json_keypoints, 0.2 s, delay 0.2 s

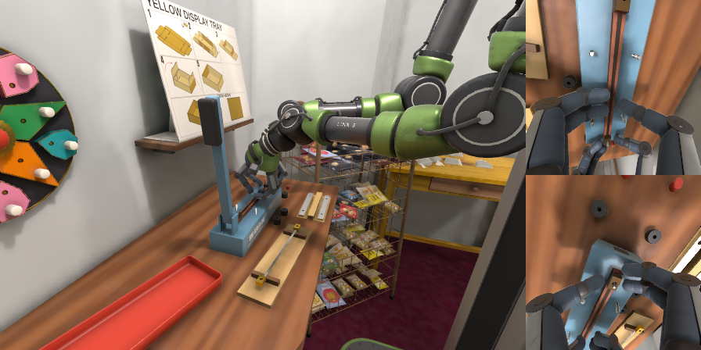R 540 -100 61, -2 -1 -100, -88 -48 2, 21, tips 0 -20 129, 12 19 131, -12 18 130. L 536 11 78, 21 -6 -98, 98 0 21, 9, tips 0 13 130, 12 -13 131, -12 -13 131. Base. Camera 296 620 382, 31 -88 -35, -94 -34 2
{"right": {"points": [542.4, -98.8, 180.6, 557.9, -89.9, 60.2, 522.0, -109.5, 61.1], "thumb": [0.0, -19.5, 129.3], "index": [11.5, 18.7, 130.6], "middle": [-11.5, 18.2, 130.5]}, "left": {"points": [511.3, 19.1, 195.0, 550.5, 11.5, 80.9, 522.3, 11.4, 74.9], "thumb": [0.0, 13.3, 129.5], "index": [11.5, -12.7, 130.7], "middle": [-11.5, -12.6, 130.7]}, "base": [0.0, 0.0, 0.000]}

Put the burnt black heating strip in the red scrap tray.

{"right": {"points": [542.5, -98.8, 180.0, 553.6, -92.5, 59.7, 526.6, -107.2, 60.4], "thumb": [0.0, -14.5, 129.3], "index": [11.5, 13.7, 130.6], "middle": [-11.5, 13.2, 130.5]}, "left": {"points": [511.4, 19.2, 194.9, 550.4, 11.6, 80.8, 522.5, 11.5, 74.8], "thumb": [0.0, 12.8, 129.5], "index": [11.5, -12.5, 130.9], "middle": [-11.5, -12.4, 130.7]}}
